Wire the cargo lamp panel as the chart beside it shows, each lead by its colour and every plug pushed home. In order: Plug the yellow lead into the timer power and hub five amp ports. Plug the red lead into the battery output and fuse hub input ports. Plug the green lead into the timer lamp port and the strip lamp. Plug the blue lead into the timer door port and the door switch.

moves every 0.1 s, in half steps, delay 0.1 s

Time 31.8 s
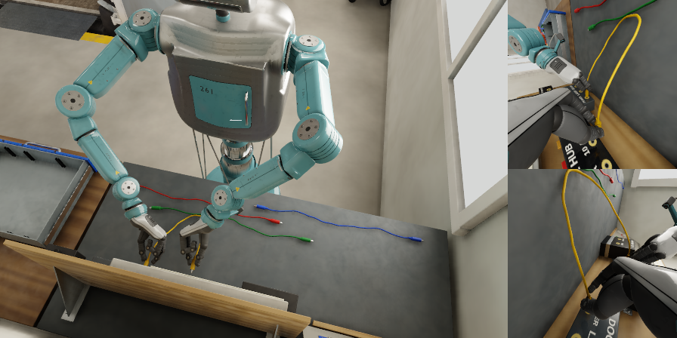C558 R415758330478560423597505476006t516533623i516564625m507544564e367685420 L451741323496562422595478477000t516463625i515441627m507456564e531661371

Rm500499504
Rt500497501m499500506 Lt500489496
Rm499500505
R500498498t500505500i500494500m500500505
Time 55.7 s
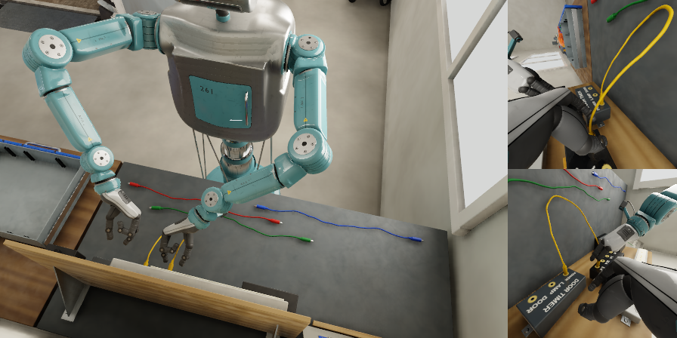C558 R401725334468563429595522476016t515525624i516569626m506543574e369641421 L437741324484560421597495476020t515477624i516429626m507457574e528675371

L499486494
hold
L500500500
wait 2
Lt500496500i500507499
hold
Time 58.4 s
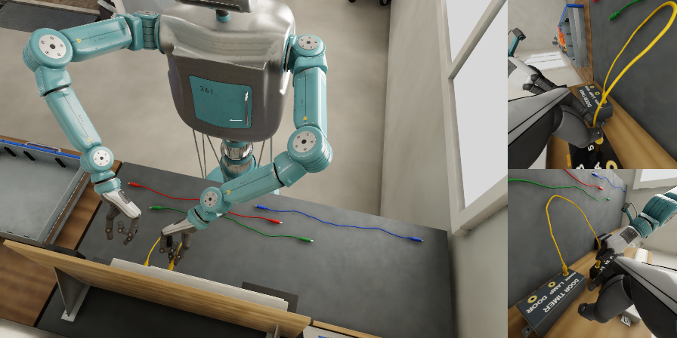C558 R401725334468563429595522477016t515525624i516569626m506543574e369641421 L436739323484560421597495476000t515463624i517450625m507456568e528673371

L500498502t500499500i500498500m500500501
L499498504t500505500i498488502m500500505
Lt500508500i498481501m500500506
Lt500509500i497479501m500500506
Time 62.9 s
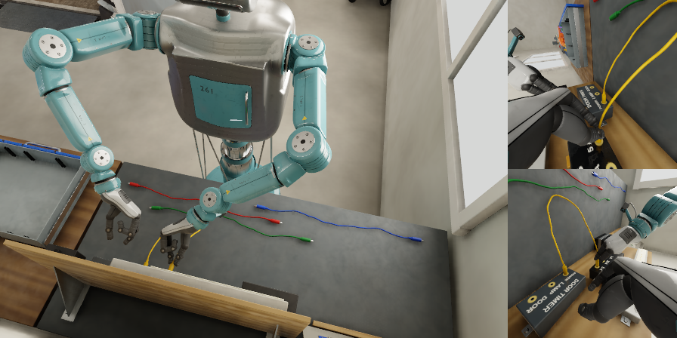C558 R402725335468563429595522476016t515525624i516569626m506543574e369641421 L436739323484560422597495476000t516465625i518449626m507456563e527673371

L499498482
L500498477
L500498477
hold
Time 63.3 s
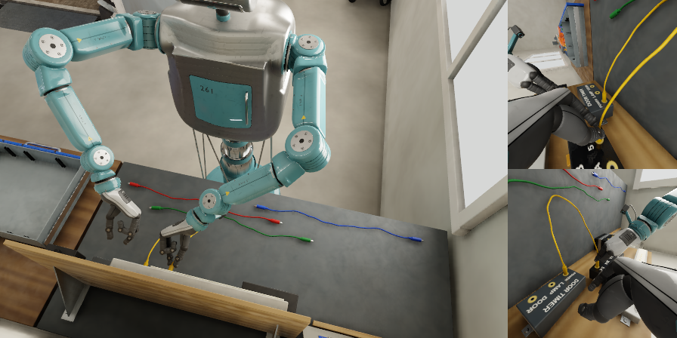C558 R402725335468562429595522476016t515525624i516569626m506543574e369641421 L436739322483560422597495476000t517465626i518449626m507456563e526673371

hold
L502500485
L501500489
hold
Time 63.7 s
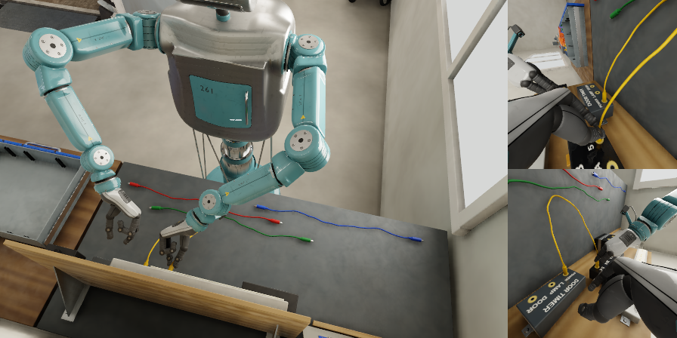C558 R402725335468562429595522476016t515525624i516569626m506543574e369641421 L435739322484560422597495476000t517465626i518448626m507456563e527673371

hold
hold
L501500496t498489496i500508497m500500501
L500500500t498498498i499498500m500501505
L498500500t498507499i498486501m500501506
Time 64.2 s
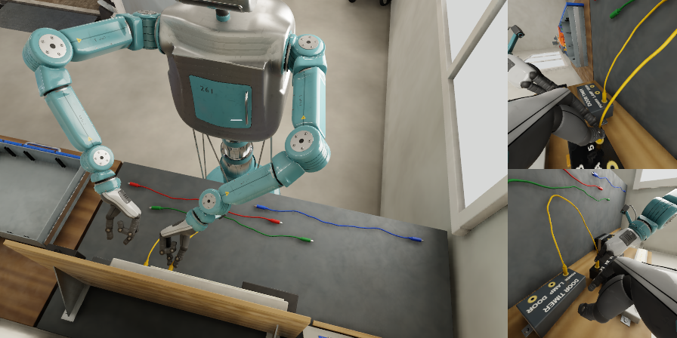C558 R401725334468563429595522477016t515525624i516569626m506543574e369641421 L435739322484560422597495476000t516466625i517448626m507456564e527673371

R500500502 L500496502t499509499i498482500m500502508
R499504511500508500500 L503482514t499510500i498482499m500500506
R495510522498516500500 L510472531500498500500t500505500i499492499m499499505
R498514533496522499500e489506507 L524474546500490500500t500502500m500500502
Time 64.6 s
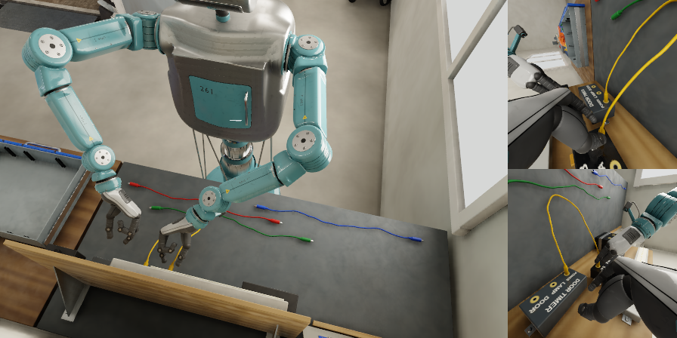C558 R401726337464562431593522471016t515525624i516569626m506543574e369640421 L436736325484560421597495477017t515475624i515430626m506457573e529671371

R496516540496526499500e480516511 L539486558500480500500i500501500m500500502e535494499
R493520547496532499500e476528510 L552500567500472500500m500500501
R492522551496536499500e470542512 L561512569500466500500
R493524553495536497500e465554515 L564518564500464500500
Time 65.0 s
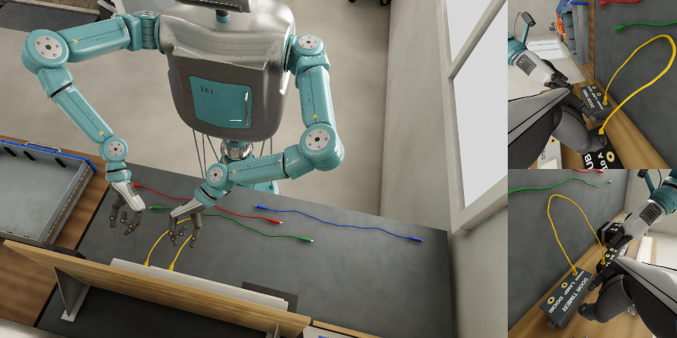C558 R399730346450560438585520450016t515525624i516569626m506543574e363646423 L447735338499560420600495495017t515476624i515431626m506457574e537672371

R490524552493536498500e469560510 L561518555498462500500
R490522552494536500500e476566510 L559518545498462500500
R492522551494536500500e480570509 L559518537500462500500
R492522551494538500500e485574508 L557516529500462500500
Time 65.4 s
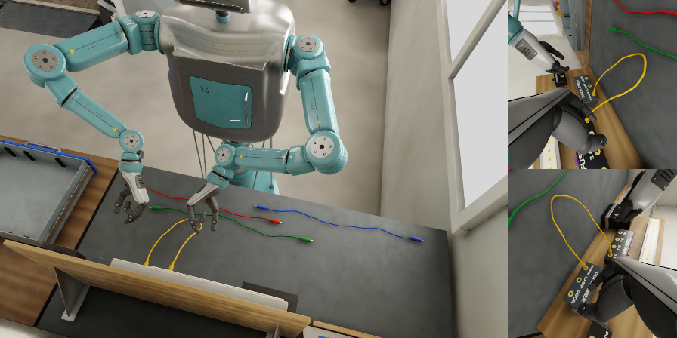C558 R397734358436559451569516429016t515525624i516569626m506543574e358659426 L461739348520560422597496522017t515476624i515431626m506457574e539679372

R490524552496538499500e498566500 L555518523500462500500
R490522550496538499500 L552518518498462500500
R490522550494536500500 L551518516500462500500
R492522549494536500500 L553518515500462500500
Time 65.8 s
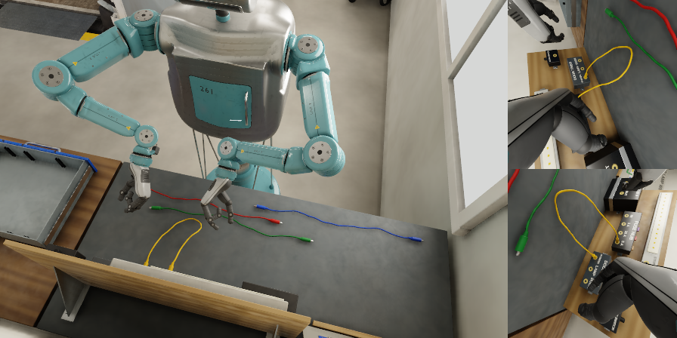C558 R395739370425558468547513413016t515525624i516569626m506543574e358671425 L473742353540560430588497548017t515476624i515431626m506457574e539686374

R490522550494536500500 L553518515500462498500
R490524552496536499500 L553518514498464499500
R490524552496538499500e518538489 L553518514498464500500
R490522550496538499500e520536491 L556518517500462500500
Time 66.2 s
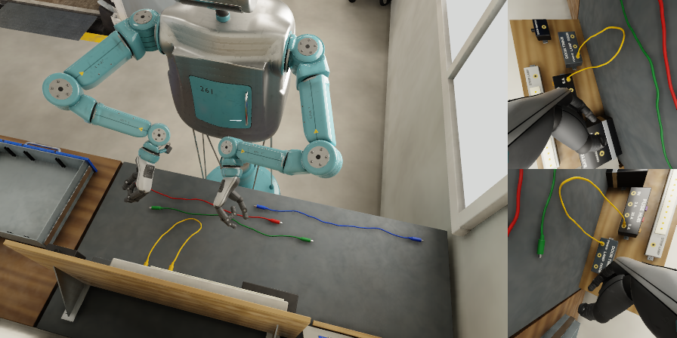C558 R392744381420558486523509403016t515525624i516569626m506543574e361679423 L485746357557560443572498569017t515476624i515431626m506457574e540692376

R489520548494536500500 L556518519500462500500e502522510
R489520548494534500500 L549518523500466500500e484486492
R493522545496532499500e525504477 L545516522500468500500e452436473
R492522543498532499500e543464450 L549514521500468500500e441420471
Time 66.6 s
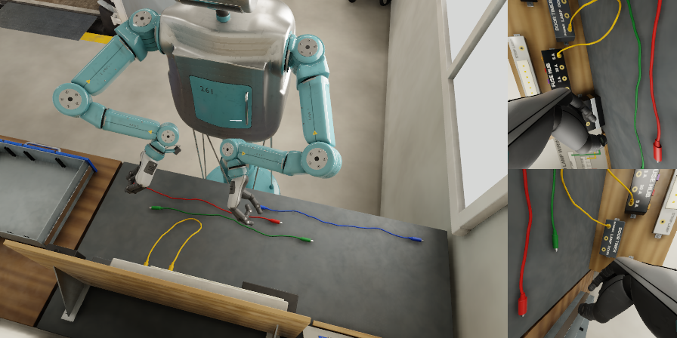C558 R390749392419559504498505400016t515525624i516569626m506543574e365685422 L496750362569560459552498585017t515476624i515431626m506457574e536689375

R488524544496534499500e552456446 L557516523498464500500e452440481
R488532542496532499500e541486465 L554528526500466500500e466474494
R490544535496526499500e528518487 L542542520500474500500e484508502
R493552522498518499500e518534498 L524548513500484500500e494528508
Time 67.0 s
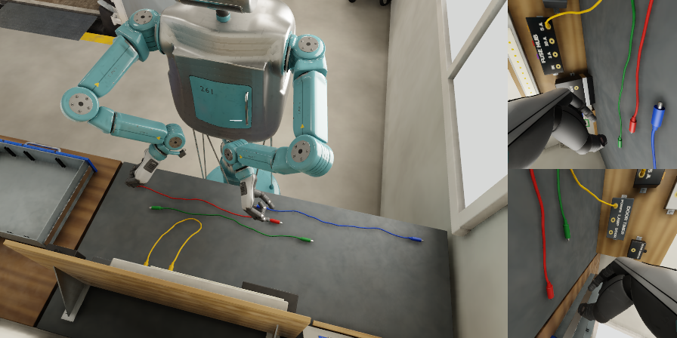C558 R388756401422560520476501403016t515525624i516569626m506543574e374682414 L507756367576560475532499595017t515476624i515431626m506457574e529683373

R498550509 L510548508500492500500e494530508
R500534502 L502534501e495522505
L500516500
hold
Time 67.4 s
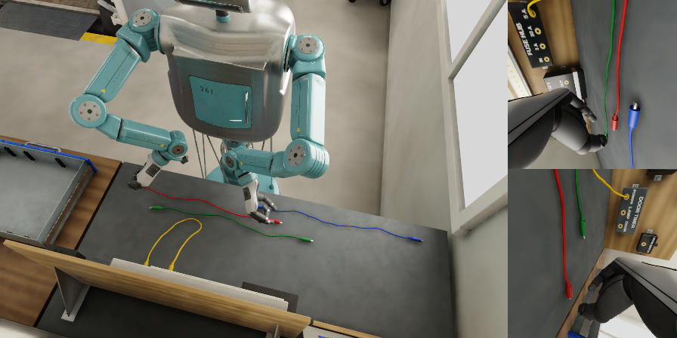C558 R388763403423560522473501404016t515525624i516569626m506543574e376687414 L509763368577560478529499596017t515476624i515431626m506457574e528688374

hold
hold
R498516500 L500514500500502500500
R498532500 L500530500500504500500
R496540501 L500538500500504500500
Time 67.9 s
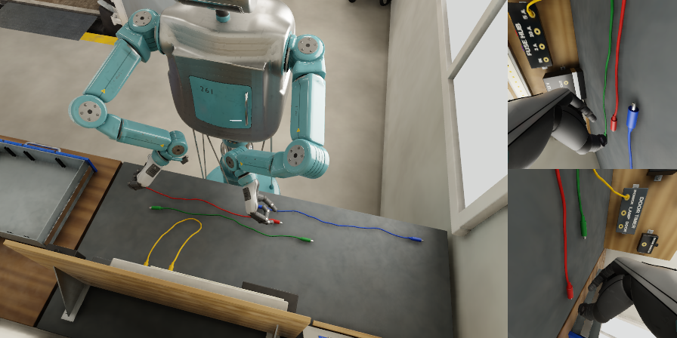C558 R388765403423560522473501404016t515525624i516569626m506543574e376689415 L509765368577560477529499596017t515476624i515431626m506457574e528690375

R496538499 L500536500500504500500
R496532499 L500530502500504500500
R498524500 L500522502500504500500
R500514500 L500514500
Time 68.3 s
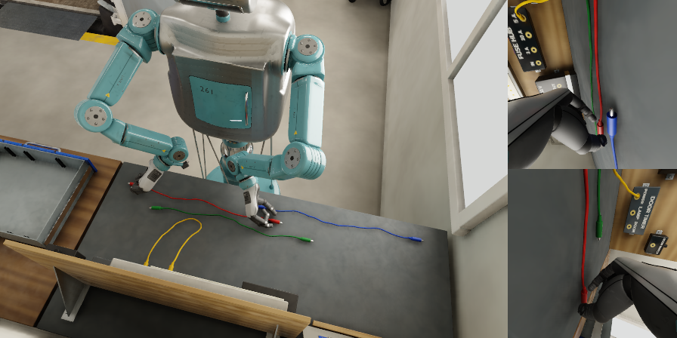C558 R387772403423560523473501404016t515525624i516569626m506543574e378693415 L509772368576560475532499595017t515476624i515431626m506457574e527694376

hold
hold
Rt501502500i500497500 Lt501497500i501504500
Rt501505500i501494500 Lt501495500i501506500
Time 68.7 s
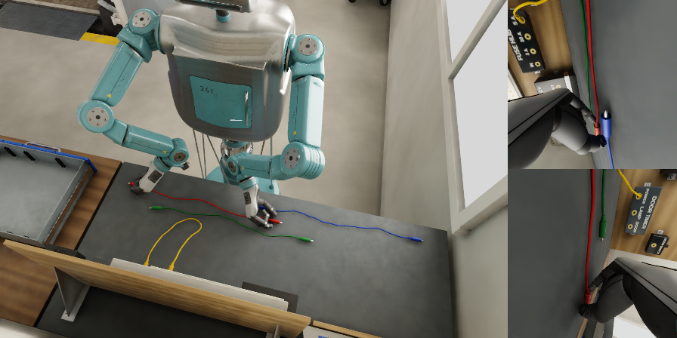C558 R387773403423560522473500404016t514525624i514568626m506543574e378693416 L509773368576559474533500594017t514476624i514431625m506457574e526694376

hold
Rt501505500i501493500 Lt501495500i501507500
Rt501504500i501492499 Lt501495500i501508499
Rt501504500i501491499 Li501509499
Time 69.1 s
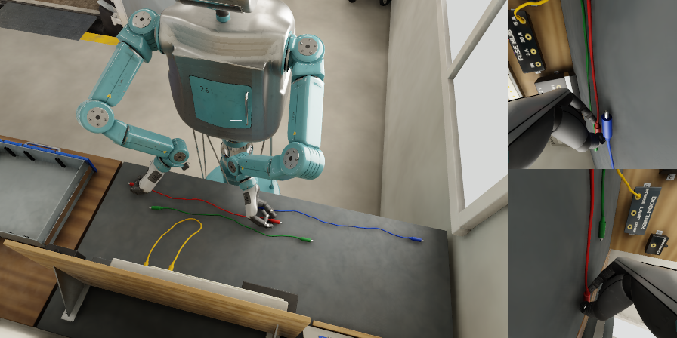C558 R387773402423560522473500404010t514530624i515566626m506543574e378693415 L508772368576559473533500594010t514470624i515434626m506457574e526694376

R499506504t501504500i502490499 Lt501495500i502510499
Rt501504500 Lt501495500
Rt501505500i502489499 Lt501495500i502511499
Ri502488499 Lt501495500i502511499
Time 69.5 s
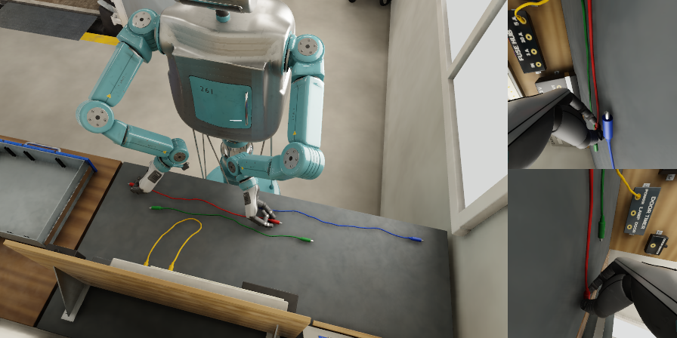C558 R387773402423560521473500404004t515534625i515563627m506543574e378693415 L508772367576559473533500594004t515465625i515436627m506457574e526694376

Rt500505500i502487498 Lt500495500i502512499
Rt500505500 Lt500495500i502512498
Rt501503499i502488497 Lt501497499i502512497
Rt502508497i503483495m500500498 Lt502491496i503516495m500500498
